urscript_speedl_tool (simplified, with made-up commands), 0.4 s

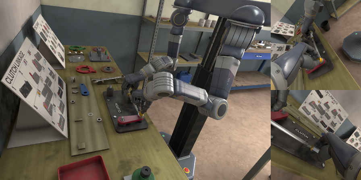R 25 494 771, -25 96 -9, -90 -26 -34, 13, tips 15 27 124, 15 66 125, 6 43 74, -10 40 66, -22 40 59. L 99 453 589, -3 100 3, 35 4 -94, 3, tips 15 -38 124, 24 -56 125, 6 -56 125, -10 -40 66, -22 -40 59. Base. Camera 527, 8 51 85, 99 -15 0

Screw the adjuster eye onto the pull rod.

right: speedl(in_tool([-0.002, 0.023, -0.039, 0.00, 0.00, 0.00]), a=5)
right: rq_move(244)
right: set_thumb([0.000, 0.000, 0.000])
right: set_index([0.001, 0.003, 0.000])
right: set_middle([0.000, 0.000, 0.000])
right: set_ring([0.000, 0.000, 0.000])
right: set_little([0.000, 0.000, 0.000])
left: speedl(in_tool([-0.001, 0.000, 0.000, 0.00, 0.00, 0.00]), a=5)
left: rq_move(225)
left: set_thumb([0.000, 0.000, 0.000])
left: set_index([0.000, 0.000, 0.000])
left: set_middle([0.003, 0.000, -0.002])
left: set_ring([0.000, 0.000, 0.000])
left: set_little([0.000, 0.000, 0.000])
set_base([0.000, 0.000, 0.000])
